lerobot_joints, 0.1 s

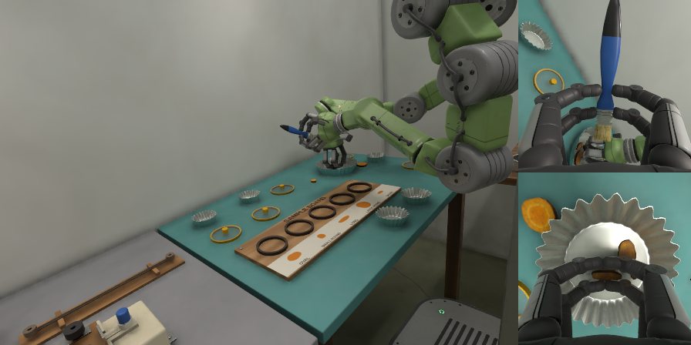R joints -12 17 28 55 131 134 45, 545 -93 10, -10 -1 -99, -13 99 0, 0, tips 18 -9 130, 18 4 130, -18 6 130, -18 -7 130. L joints -22 -37 27 123 132 53 -8, 507 137 205, 96 5 -28, 27 -43 86, 10, tips 18 15 130, 18 -11 130, -18 -18 130, -18 19 130. Torso joints 691. Base. Camera -169 890 413, 75 -59 -30, -65 -74 -15
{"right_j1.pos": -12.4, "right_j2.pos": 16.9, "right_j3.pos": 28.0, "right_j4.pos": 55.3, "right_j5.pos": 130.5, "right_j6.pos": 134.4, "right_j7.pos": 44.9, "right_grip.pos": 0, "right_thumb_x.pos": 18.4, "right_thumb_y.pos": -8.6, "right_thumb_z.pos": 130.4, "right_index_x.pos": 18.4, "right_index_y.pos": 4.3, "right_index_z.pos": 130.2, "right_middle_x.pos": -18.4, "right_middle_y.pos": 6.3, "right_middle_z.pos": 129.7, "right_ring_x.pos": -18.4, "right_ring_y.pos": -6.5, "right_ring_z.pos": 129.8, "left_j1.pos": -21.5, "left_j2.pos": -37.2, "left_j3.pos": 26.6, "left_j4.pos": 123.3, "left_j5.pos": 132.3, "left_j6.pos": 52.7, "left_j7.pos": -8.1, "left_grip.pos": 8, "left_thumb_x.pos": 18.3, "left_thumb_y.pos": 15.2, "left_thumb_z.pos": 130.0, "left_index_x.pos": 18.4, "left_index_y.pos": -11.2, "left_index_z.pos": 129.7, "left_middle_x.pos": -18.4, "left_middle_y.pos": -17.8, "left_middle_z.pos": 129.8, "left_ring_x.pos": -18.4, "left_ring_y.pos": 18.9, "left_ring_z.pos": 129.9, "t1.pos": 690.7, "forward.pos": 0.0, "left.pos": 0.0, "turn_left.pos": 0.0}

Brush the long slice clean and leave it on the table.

{"right_j1.pos": -12.4, "right_j2.pos": 14.3, "right_j3.pos": 29.7, "right_j4.pos": 56.8, "right_j5.pos": 129.3, "right_j6.pos": 136.1, "right_j7.pos": 43.6, "right_grip.pos": 0, "right_thumb_x.pos": 18.4, "right_thumb_y.pos": -6.9, "right_thumb_z.pos": 128.8, "right_index_x.pos": 18.4, "right_index_y.pos": 1.5, "right_index_z.pos": 128.6, "right_middle_x.pos": -18.4, "right_middle_y.pos": 4.1, "right_middle_z.pos": 128.4, "right_ring_x.pos": -18.4, "right_ring_y.pos": -4.3, "right_ring_z.pos": 128.5, "left_j1.pos": -21.4, "left_j2.pos": -37.1, "left_j3.pos": 26.6, "left_j4.pos": 123.1, "left_j5.pos": 132.4, "left_j6.pos": 52.7, "left_j7.pos": -8.3, "left_grip.pos": 0, "left_thumb_x.pos": 18.4, "left_thumb_y.pos": 10.2, "left_thumb_z.pos": 127.2, "left_index_x.pos": 17.4, "left_index_y.pos": -1.1, "left_index_z.pos": 123.6, "left_middle_x.pos": -19.4, "left_middle_y.pos": -9.7, "left_middle_z.pos": 126.6, "left_ring_x.pos": -19.4, "left_ring_y.pos": 9.0, "left_ring_z.pos": 125.9, "t1.pos": 690.8, "forward.pos": 0.0, "left.pos": 0.2, "turn_left.pos": 0.0}
